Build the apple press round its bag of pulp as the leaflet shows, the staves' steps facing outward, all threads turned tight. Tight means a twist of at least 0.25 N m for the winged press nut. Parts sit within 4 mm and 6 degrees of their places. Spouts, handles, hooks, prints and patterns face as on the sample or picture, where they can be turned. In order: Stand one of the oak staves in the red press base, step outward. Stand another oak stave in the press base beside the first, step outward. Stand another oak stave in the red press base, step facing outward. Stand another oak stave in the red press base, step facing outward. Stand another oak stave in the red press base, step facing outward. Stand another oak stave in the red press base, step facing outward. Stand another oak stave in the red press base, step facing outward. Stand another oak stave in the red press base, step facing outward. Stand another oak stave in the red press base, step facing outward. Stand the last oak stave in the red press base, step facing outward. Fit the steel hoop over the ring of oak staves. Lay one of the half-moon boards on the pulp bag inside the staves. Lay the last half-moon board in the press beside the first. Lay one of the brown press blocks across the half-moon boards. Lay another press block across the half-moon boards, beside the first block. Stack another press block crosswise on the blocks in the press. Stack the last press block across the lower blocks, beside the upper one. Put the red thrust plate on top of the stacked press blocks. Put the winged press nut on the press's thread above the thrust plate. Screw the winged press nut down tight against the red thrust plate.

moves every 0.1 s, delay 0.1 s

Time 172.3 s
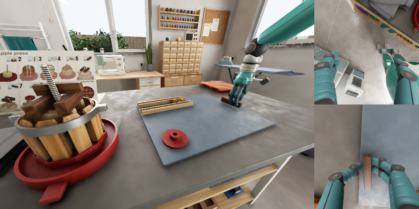C526 R598553366500600500412500452014t500485645i512516647m488516647e613451306 L400474189500600499573501568126t500575645i512426647m488426647e413442121 E458526

R487453493500499501500
R476451489500497501500
R464457484500494500500
R455466480500490499500
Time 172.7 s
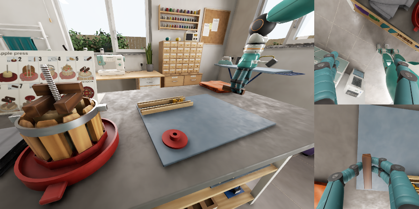C526 R590533362499600501414500449014t500485645i512516647m488516647e618446298 L400474189500600499573501568126t500575645i512426647m488426647e413443121 E458526

R449476478499486500500
R447483477499484500500
R446486476500483500500
R445487476500483500500
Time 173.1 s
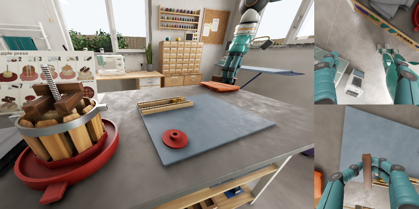C526 R569523353500600500426500432014t500485645i512516647m488516647e617445300 L400474189500600499573501568126t500575645i512426647m488426647e413442121 E458526

R445486476500483500500
R446486476499483501500
R445486476499483501500
R445487475499484500500
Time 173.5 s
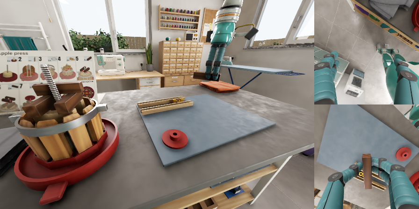C526 R545517342500600500446500416014t500485645i512516647m488516647e609447309 L400474189500600499573501568126t500575645i512426647m488426647e413442121 E458526

R445486475500484500500e467501527
R445486476500483500500e463497525
R445485476500483501500
R446489475499483500500
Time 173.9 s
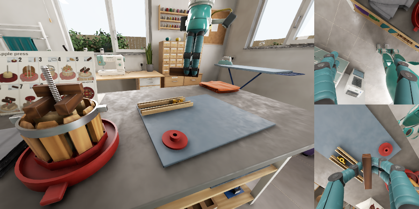C526 R521512332500600501469501405014t500485645i512516647m488516647e592448320 L400475189500600499573501568126t500575645i512426647m488426647e413443121 E458526

R446485476500483501500
R446486476500483500500
R445486475500483500500
R445486475500483500500e443494507
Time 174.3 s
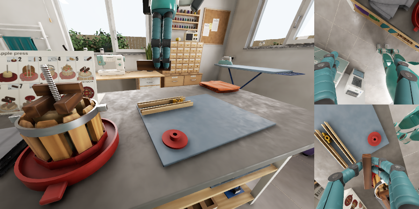C526 R498505321500600500494500400014t500485645i512516647m488516647e569447327 L400474189500600499573501568126t500575645i512426647m488426647e413443121 E458526

R446486476500483500500e443493502
R446486476500484501500e443495497
R446487475500486501500e443496493
R446491475500488500500e444497489
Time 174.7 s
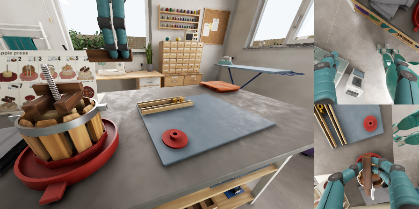C526 R475499310500600500518500402014t500485645i512516647m488516647e544444326 L400474189500600499573501568126t500575645i512426647m488426647e413442121 E458526

R449504477500492500500e447503487
R454514480500495501500e455508487
R468528486e468514491
R482536492e482518497
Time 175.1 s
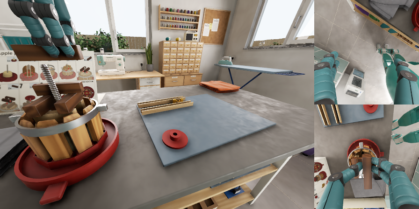C526 R454502301500600500529500404014t500485645i512516647m488516647e524448321 L400474189500600499573501568126t500575645i512426647m488426647e413442121 E458526

R493529498
R498520500
R500509500
hold
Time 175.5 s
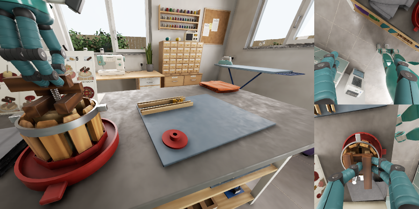C526 R451513300500600500529500404014t500485645i512516647m488516647e522452321 L400474189500600499573501568126t500575645i512426647m488426647e413443121 E458526

hold
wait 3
R501500500
hold
hold
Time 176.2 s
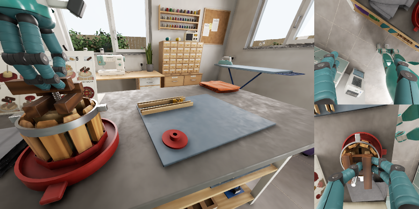C526 R451514300500600500529500404014t500485645i512516647m488516647e523452321 L400474189500600499573501568126t500575645i512426647m488426647e413443121 E458526

hold
R498505502498499499500
R496510503497498499500
R497513502497499499500
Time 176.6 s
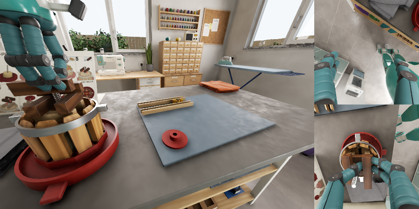C526 R450516300501600498530498405014t500485645i512516647m488516647e522454321 L400474189500600499573501568126t500575645i512426647m488426647e413443121 E458526

R499512501
R500507501
R500502500
hold
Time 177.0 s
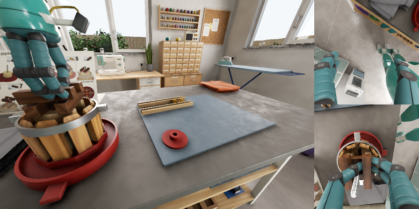C526 R450519300501600497530496405014t500485645i512516647m488516647e521456321 L400474189500600499573501568126t500575645i512426647m488426647e413443121 E458526

hold
Rt500512495i500489496m500490496
Rt500504499i500496499m500497499
Rt500499500i500501500m500501500
Rt500498500i500502500m500502500
Rt500497500i500503500m500503500
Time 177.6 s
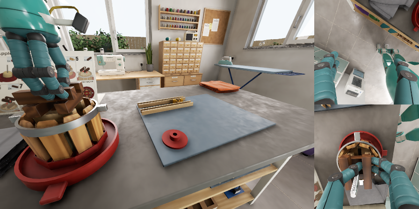C526 R450519300501600497530496405018t500483646i512518647m488518647e521456321 L400474189500600499573501568126t500575645i512426647m488426647e413443121 E458526

Rt500496500i500504500m500504500
Rt500495500i500504500m500504500
hold
Rm500501500
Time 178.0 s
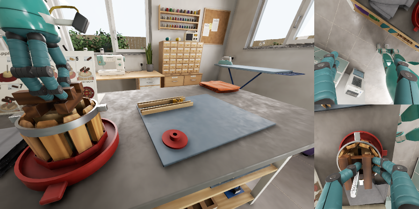C526 R450519300501600497530496405027t500478646i512522647m488522647e521456321 L400474189500600499573501568126t500575645i512426647m488426647e413443121 E458526

hold
R500499500
R500494500
R500487500i500499500
R502478501
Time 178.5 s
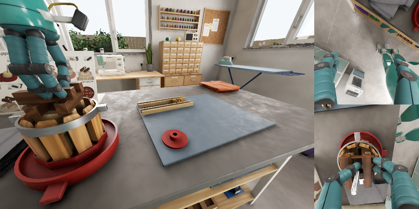C526 R450516301501600497530496405028t500477645i512523647m488522647e521455321 L400474189500600499573501568126t500575645i512426647m488426647e413443121 E458526

R508473501
R521483503500503500500e520487506
R535500505500506500500e533493512
R547515508500509500500e543501516
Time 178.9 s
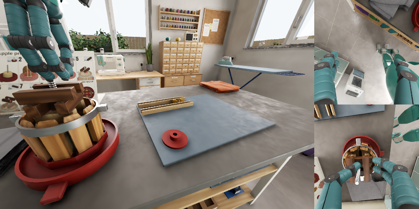C526 R458510302501600497526497403028t500477645i512522647m488522647e530451324 L400474189500600499573500568126t500575645i512426647m488426647e413443121 E458526

R553525509501511500500
R554530509501512500500
R553530508501512500500
R553531508501513499500
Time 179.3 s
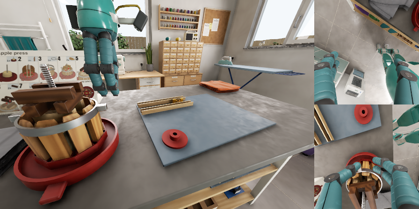C526 R481521306500600498509498400028t500477645i512522647m488522647e552454329 L400474189500600499573500568126t500575645i512426647m488426647e413442121 E458526

R553532509501513499500
R552532509500512500500e550505497
R551533508500512500500
R544531507501510500500
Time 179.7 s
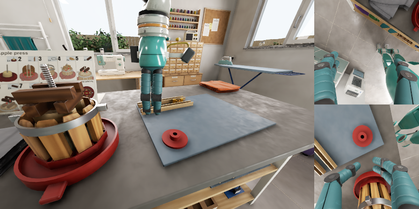C526 R504535309500600499490499400028t500477645i512522647m488522647e573457329 L400474189500600499573500568126t500575645i512426647m488426647e413442121 E458526

R535529505501506500500
R521523503500503499500
R509516502500501499500
R501508501
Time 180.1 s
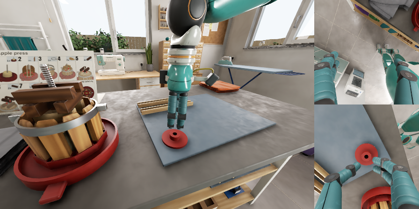C526 R514545311500600500484500401028t500477645i512522647m488522647e582460327 L400474189500600499573501568126t500575645i512426647m488426647e413442121 E458526

R500503500
hold
hold
Rt500493500i500507500m500507500
hold
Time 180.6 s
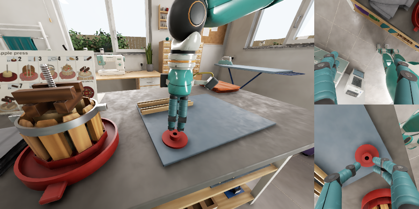C526 R514546311500600500484500401029t500476645i512522647m488523647e582460327 L400474189500600499573501568126t500575645i512426647m488426647e413442121 E458526

hold
hold
hold
hold
R500503500
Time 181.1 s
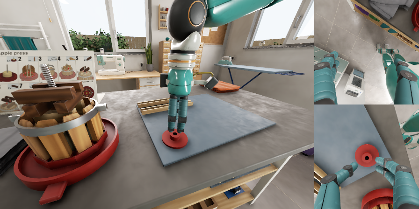C526 R514546311500600500484500401041t500470646i512528647m488529647e582460327 L400474189500600499573501568126t500575645i512426647m488426647e413442121 E458526

R501507500
R502514500
R501520500
R500521500
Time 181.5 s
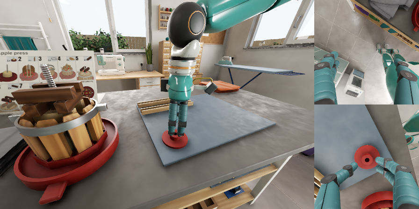C526 R515551311500600500484500401041t500470646i512529647m488529647e581463328 L400474189500600499573501568126t500575645i512426647m488426647e413442121 E458526

R500517500
R500510500
R500504500
hold
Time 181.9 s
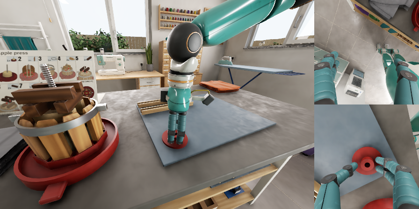C526 R515556311500600500484500401041t500470645i512529647m488529647e580466328 L400474189500600499573501568126t500575645i512426647m488426647e413442121 E458526

hold
Rt500504500i500495500m500495500
Rt500512500i500488500m500487500
Rt500509500i500491500m500491500
Rt500507498i500493498m500494498
Rt500514494i500488495m500489496
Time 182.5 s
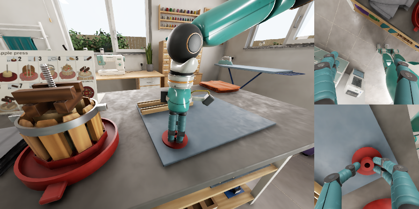C526 R515556311500600500484500401025t500478646i512521647m488520647e580466328 L400474189500600499573501568126t500575645i512426647m488426647e413442121 E458526

Rt500523489i500481492m500483493
Rt500524489i500480492m500483493
Rt500524489i500480492m500483493
hold
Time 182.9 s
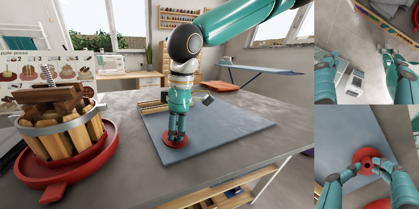C526 R515556311500600500484500401021t500481644i512519646m488518645e580466328 L400474189500600499573501568126t500575645i512426647m488426647e413442121 E458526

Rt500518493i500484495m500487496
Rt500516494i500486495m500489496
hold
R500494499
R500486499
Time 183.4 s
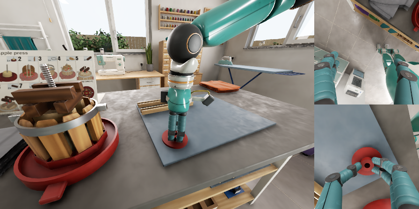C526 R515556311500600500484500401021t500481644i512520646m488518646e580465328 L400474189500600499573501568126t500575645i512426647m488426647e413442121 E458526

R500474500500501500500
R498462501500503501500t500518493i500484495m500488496
R494452500500505500500t500520491i500482494m500486495e505475495
R488446499500508500500t500523490i500480493m500484494e498475496
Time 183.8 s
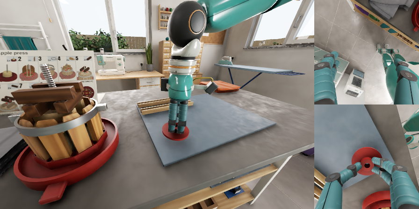C526 R514543311499600500481500402021t500481645i512520646m488518646e582458327 L400474189500600499573501568126t500575645i512426647m488426647e413442121 E458526

R479447497500510500500t500523489i500479492m500483493e487478499
R470451497499511500500
R460457497499511500500t500523489
R454463496500511500500
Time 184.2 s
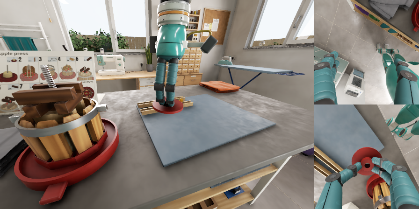C526 R504522310499600500467500406020t500481644i512519646m488518646e573451327 L400474189500600499573501568126t500575645i512426647m488426647e413443121 E458526

R450468495500511500500
R449471495500511500500
R449472495500511500500
R448472495500511500500e450487492
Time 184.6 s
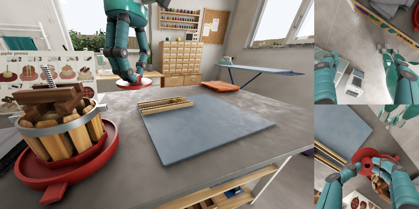C526 R480507308500600500450500413020t500481644i512519646m488518646e551447328 L400474189500600499573501568126t500575645i512426647m488426647e413443121 E458526

R448472495500511500500
R449473495500511501500
R449475495500511501500
R450480496500509501500
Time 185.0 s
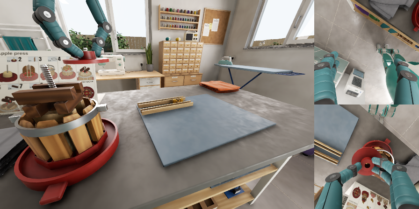C526 R460497306500600499438500421020t500481644i512519646m488518646e530442321 L400474189500600499573501568126t500575645i512426647m488426647e413443121 E458526

R459493497501506500500
R470505498501503500500
R483511499
R494512500500501501500e496503499
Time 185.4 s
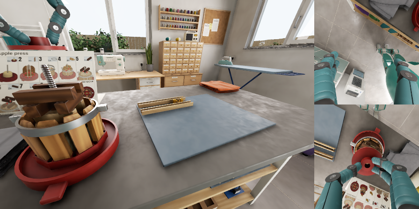C526 R444496304501600500432500426020t500481644i512519646m488518646e517444315 L400474189500600499573501568126t500575645i512426647m488426647e413443121 E458526

R500507500
hold
hold
hold
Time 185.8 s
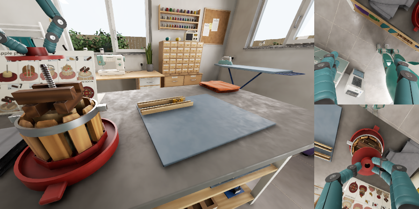C526 R443498304500600500432500427020t500481644i512519646m488518646e517444315 L400474189500600499573501568126t500575645i512426647m488426647e413442121 E458526

R499503501499500500500
R499506502498500500500
R499510501
R500513500
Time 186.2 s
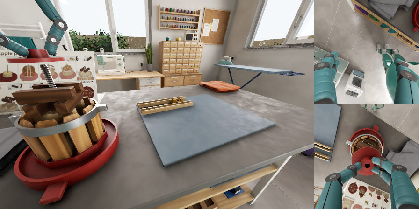C526 R443500305500600498432499427020t500481644i512519646m488518646e517446316 L400474189500600499573501568126t500575645i512426647m488426647e413442121 E458526

R500516500
R500516500
R500516500
R500516500
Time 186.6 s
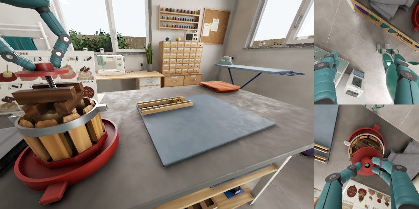C526 R443507305500600498432499427020t500481644i512519646m488518646e517449317 L400474189500600499573501568126t500575645i512426647m488426647e413443121 E458526

R500512500
R500508500
R500504500
hold
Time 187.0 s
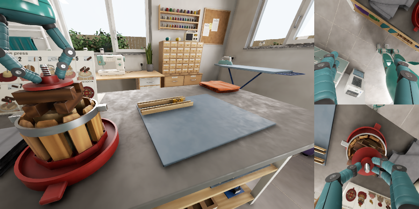C526 R443512305500600498432499427020t500481644i512519646m488518646e517452318 L400474189500600499573501568126t500575645i512426647m488426647e413442121 E458526

hold
Rt500512495i500489496m500491497
Rt500499500i500499500m500499500
Rt500498500i500501500m500501500
Rt500498500i500503500m500503500
Rt500497500i500504500m500504500
Rt500494500i500507500m500507500
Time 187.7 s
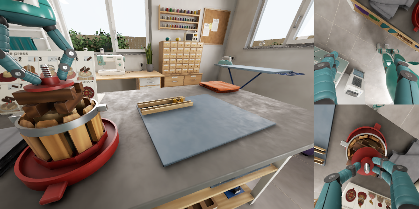C526 R443512305500600498432499427026t500478645i512522647m488520646e516452318 L400474189500600499573501568126t500575645i512426647m488426647e413443121 E458526

Rt500493501i500507500m500507501
Ri500504500
R500500500
hold
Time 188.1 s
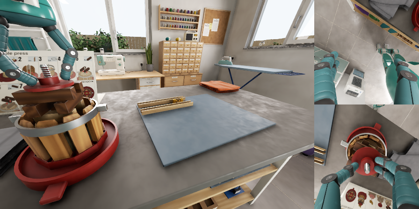C526 R443512305500600498432499427039t500471645i512528647m488527647e517452318 L400474189500600499573501568126t500575645i512426647m488426647e413443121 E458526

R500497500
R500492500
R502482501e502488498
R504472503e505483498
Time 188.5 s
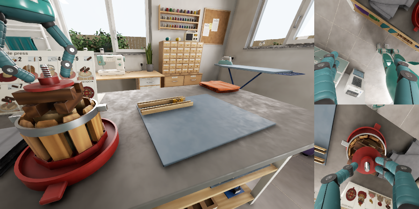C526 R443508305500600498432499427040t500471646i512528647m488527647e517449317 L400474189500600499573501568126t500575645i512426647m488426647e413442121 E458526

R512471509500501500500
R523479518500503500500
R533493527500505500500
R540507533500506500500
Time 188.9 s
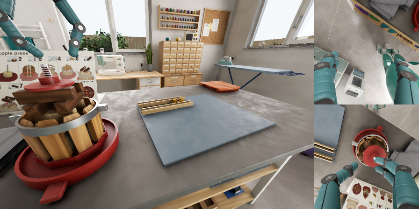C526 R454500314499600499428499431040t500471646i512528647m488527647e526445321 L400474189500600499573500568126t500575645i512426647m488426647e413442121 E458526

R543517535500507500500e544506517
R543521535500508500500e544506514
R543523534500509499500e543508511
R543524534500509499500e541510508
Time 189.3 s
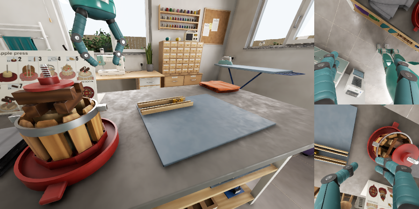C526 R471508327500600499421499439040t500471646i512528647m488527647e545448327 L400474189500600499573500568126t500575645i512426647m488426647e413442121 E458526

R543522534500508500500e540510506
R543523535501508500500e539508503
R542524534500508499500e535507501
R542521534500508500500
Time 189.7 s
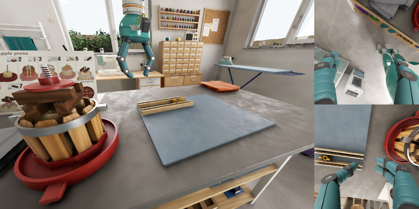C526 R489518342499600499414499449040t500471646i512528647m488528647e562452329 L400474189500600499573500568126t500575645i512426647m488426647e413443121 E458526

R543523534500508500500
R543523535501509500500
R542523534501509500500
R542523534501508499500
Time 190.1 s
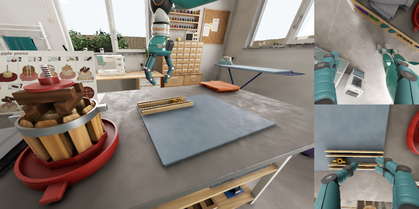C526 R507528356499600499408499460040t500471646i512528647m488527647e575456328 L400474189500600499573500568126t500575645i512426647m488426647e413443121 E458526

R542523534500508499500
R542524534500507500500e515506497
R538524531501506500500e510505498
R531524525
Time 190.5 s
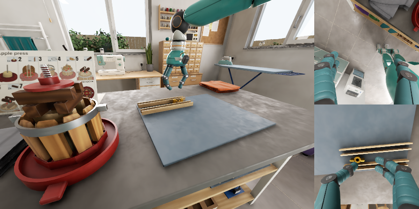C526 R525538371500600499405500470040t500471646i512528647m488528647e581459327 L400474189500600499573501568126t500575645i512426647m488426647e413442121 E458526

R522521517501502500500
R511517508
R503510502500500500500
R500504500
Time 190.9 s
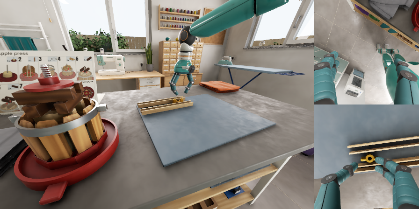C526 R531546375500600500404500472040t500471646i512528647m488527647e582462327 L400474189500600499573501568126t500575645i512426647m488426647e413443121 E458526

R499501500
hold
hold
R499505501t500492500i500508500m500508500
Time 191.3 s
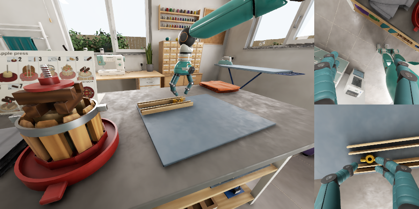C526 R531546375500600500404500471040t500471646i512528647m488527647e582462327 L400474189500600499573501568126t500575645i512426647m488426647e413443121 E458526

R498511501
R499519501500499500500
R499523501m500504500
R500520501
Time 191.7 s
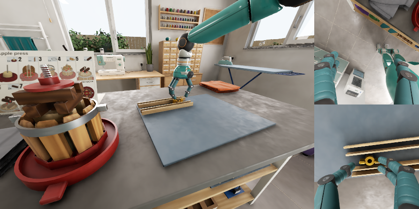C526 R530553376500600500404500471054t500464646i512535647m488535647e580466328 L400474189500600499573501568126t500575645i512426647m488426647e413443121 E458526

R500514500
R500508500
hold
hold
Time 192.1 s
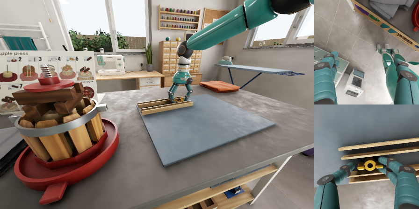C526 R530557376500600500404500471055t500463646i512536647m488536647e579468329 L400474189500600499573501568126t500575645i512426647m488426647e413443121 E458526

hold
Rt500508500i500491500m500492500
Rt500512500i500488500m500488500
Rt500512500i500488500m500488500
Rt500503499i500497499m500497499
